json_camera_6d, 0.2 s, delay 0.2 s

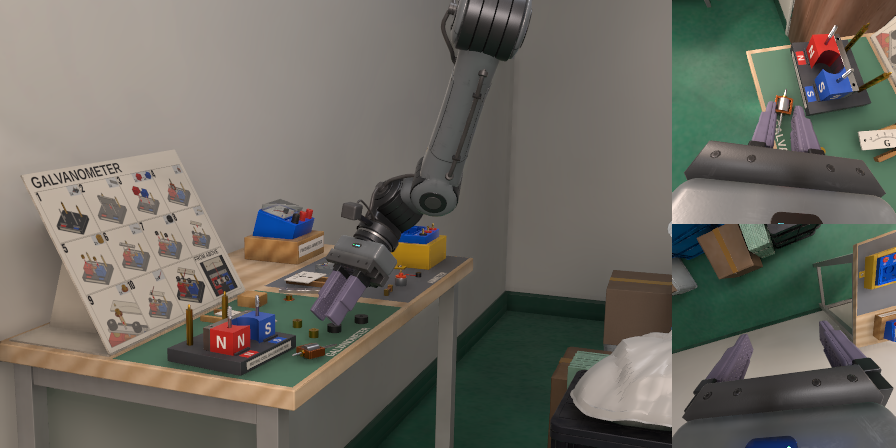R 362 -403 2349, -1 98 18, -50 15 -85, 94. L -12 132 1425, -53 79 -32, -67 -15 73, 24. Base. Camera 452, 1 -98 -18
{"right": {"position": [0.362, -0.403, 2.349], "rotation": [0.866, 0.096, -0.490, -0.499, 0.154, -0.853], "gripper": 0.094}, "left": {"position": [-0.012, 0.132, 1.425], "rotation": [-0.524, -0.600, -0.604, -0.668, -0.150, 0.729], "gripper": 0.024}, "base": [0.000, 0.000, 0.000]}

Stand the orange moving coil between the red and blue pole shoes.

{"right": {"position": [0.362, -0.402, 2.348], "rotation": [0.866, 0.096, -0.490, -0.499, 0.153, -0.853], "gripper": 0.094}, "left": {"position": [-0.012, 0.136, 1.426], "rotation": [-0.531, -0.618, -0.580, -0.655, -0.135, 0.744], "gripper": 0.024}, "base": [0.000, 0.000, 0.000]}
